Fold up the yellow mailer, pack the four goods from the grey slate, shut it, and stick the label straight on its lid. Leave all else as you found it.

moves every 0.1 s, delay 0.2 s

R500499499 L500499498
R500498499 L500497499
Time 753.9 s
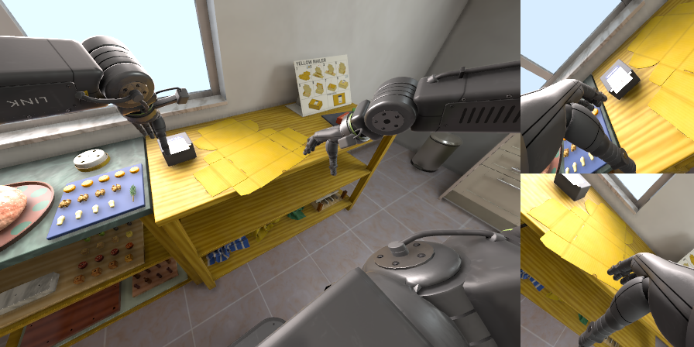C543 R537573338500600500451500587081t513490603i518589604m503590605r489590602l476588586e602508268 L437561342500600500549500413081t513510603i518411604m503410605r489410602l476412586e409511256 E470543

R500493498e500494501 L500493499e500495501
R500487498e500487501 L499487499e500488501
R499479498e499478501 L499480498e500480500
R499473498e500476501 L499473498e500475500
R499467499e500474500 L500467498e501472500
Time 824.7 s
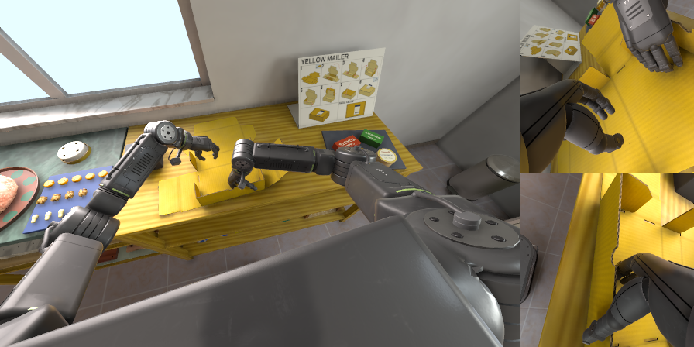C558 R483648325541591490413542525081t510495604i518589604m503589604r489590602l476588586e558594313 L443633354495599516406500466028t512481604i520440605m505440605r492467555l482467550e404591271 E483558

Rt501503501 L474508510504504501500t500499500i500501500m500501500r500500501l500499500
Rt501503501 L486509506t501494499i500504499m500504499r500499500l500500499
Rt501503501 L495505503t500503501i500498501m500499501r500500501l500500501
Rt501503501 L499502501500500501500
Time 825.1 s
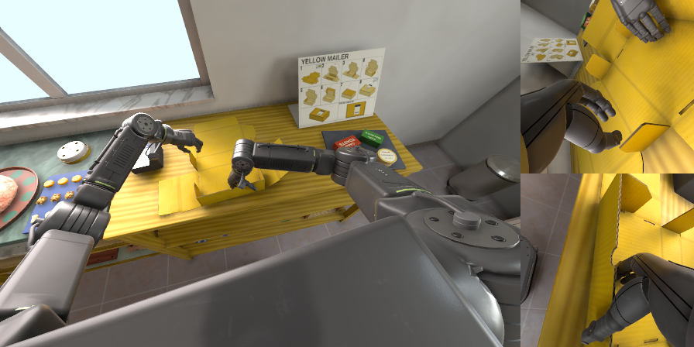C558 R483648325541591490413542525081t512494604i518589604m503589605r489590602l476588586e558594312 L431632359494597525403500474019t513476604i520444605m505443605r492466554l482467549e403588272 E483558

hold
Rt500504501 Li500499500
hold
Rm501517497
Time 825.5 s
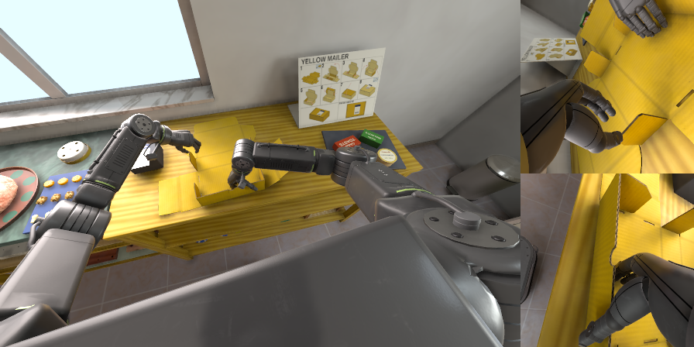C558 R483648325541591490413542525081t513491604i518589604m503588605r489590602l476588586e558594312 L430633359493596525403500475023t513478604i520443606m505442605r492466555l482467550e404588272 E483558

L501501501
L501502502
Rt499504501
Rm501518497 L500502502
Rm501518497
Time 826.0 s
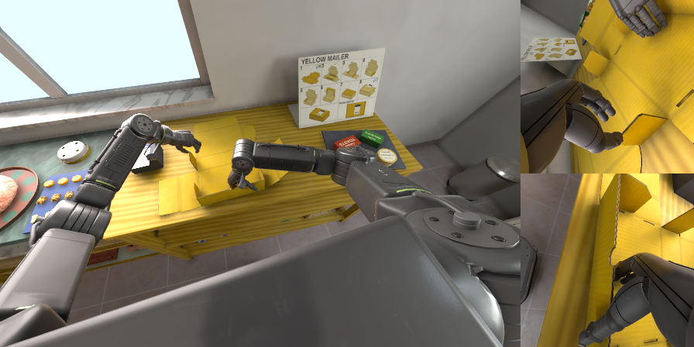C558 R483648325540591490413542525081t514491604i518589604m503588605r489590602l476588586e558594312 L430633360493596525403500475023t513478604i520443605m505442606r492466555l482467550e404588272 E483558

Rm501518496
Rm501519496
Rt498504501
Rt498504500m501519495 L495503500500499500500
L490506499500497500500
Rt498503500m501520495 L489512499
L493516499500497500500
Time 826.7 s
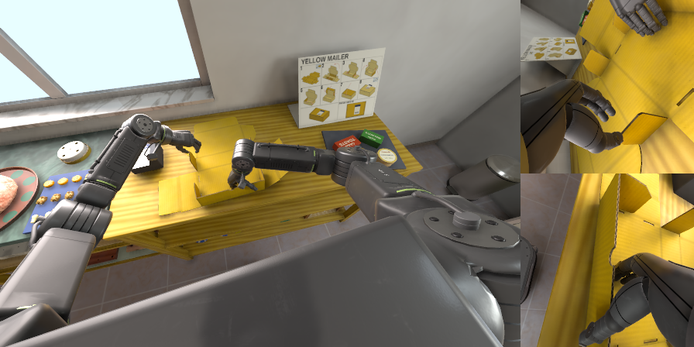C558 R483648325540591490413542525081t513492604i518589604m503588605r489590602l476588586e558594312 L429634360493596525403500474023t513478604i520443605m505442606r492466555l482467550e404588273 E483558

Rt498500500 L498518500
L501517501
L501513501
hold
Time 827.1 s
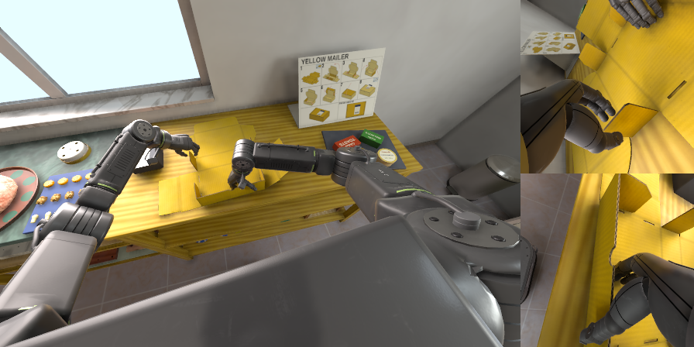C558 R483648325540591490413542525081t513493604i518589604m503588605r489590602l476588586e559594312 L427639359492596525404500471023t513478604i520443605m505442606r492466555l482467550e404590272 E483558

hold
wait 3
Lt500496500i500504500m500504500
Lt500495500i500506500m500506500
Lt500495500
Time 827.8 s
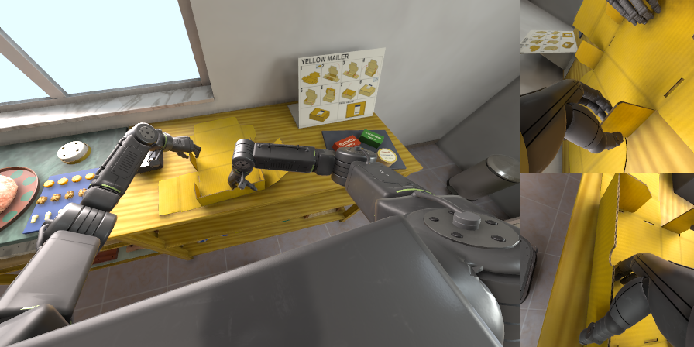C558 R483648325540591490413542525081t513493604i518589604m503588605r489590602l476588586e558594312 L427641360492596525404500471023t513478604i520443605m505442606r492466555l482467550e405591272 E483558

Lt500495500i500506500m500506500
Lt500496500i500506500m500506500
Lt500496500i500506500m500506500
Lt500496500i500506500m500506500
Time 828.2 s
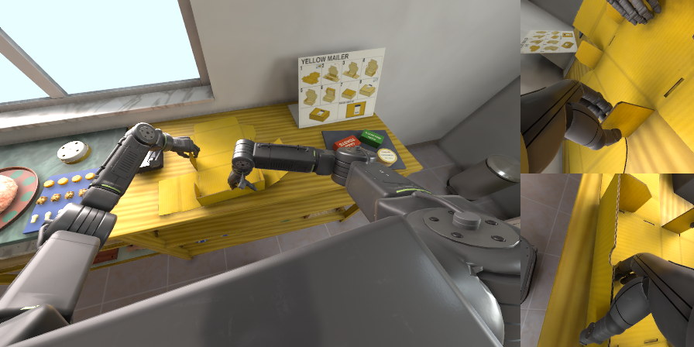C558 R483648325540591490413542525081t513493604i518589604m503588605r489590602l476588586e558594312 L427641360492596525404500471012t513473605i520449606m505448606r492466555l482467550e405591272 E483558

Lt500495500i500506500m500506500
Lt500495500
Rt498501499 Lt500498499m500502499
L500501501t500491496i499505498m500504497r500500499l501500499
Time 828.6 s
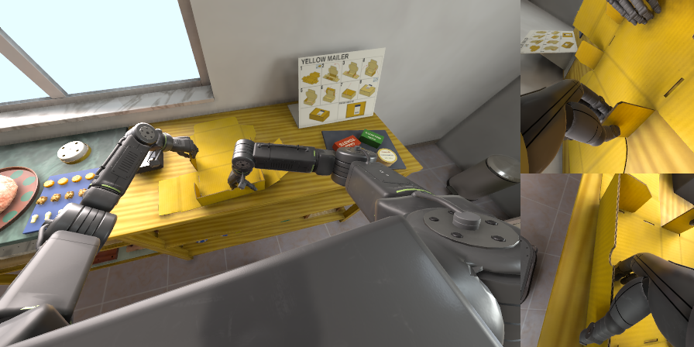C558 R483648325540591490413542525081t513493604i518589604m503588605r489590602l476588586e558594312 L427641360492596525404500471001t513469605i520455606m505455606r492466555l482467550e405591272 E483558

Lt501484493i498508496m499507495r500500497l501500498
Rt497501500 Lt502481492i497509496m499508495
Rt496502501m501520496 Ll500500498
Rt496502501 Lr500500498l500500498
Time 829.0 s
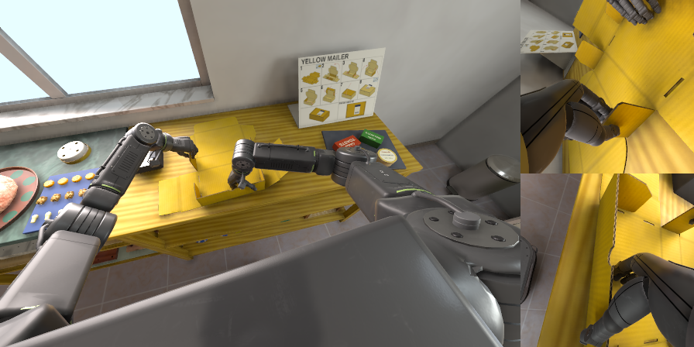C558 R483648325540591490412541525081t514493603i518589604m503588605r489590602l476588586e559594312 L427641360492596525404500471000t513468604i520457605m505457605r492466554l482467549e406591272 E483558

Rt497502500 Lr500500498
Lr500500498l500500498
hold
Rt498501500 L501499499r500500498l500500498
